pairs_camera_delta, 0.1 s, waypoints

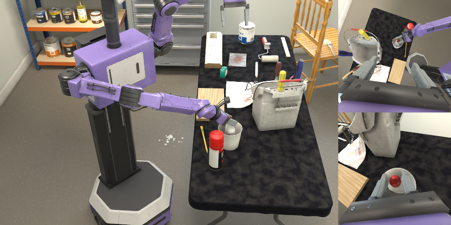R 298 38 1918, 70 27 66, 46 54 -71, 38. L 299 -404 1825, 6 97 23, -100 6 1, 94. Camera 2139, -4 -78 -63

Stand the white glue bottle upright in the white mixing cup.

R: position x=+0 y=+0 z=+0 rotation rx=+0.0 ry=+0.1 rz=+0.0 grip=+9 | L: position x=-1 y=+0 z=+0
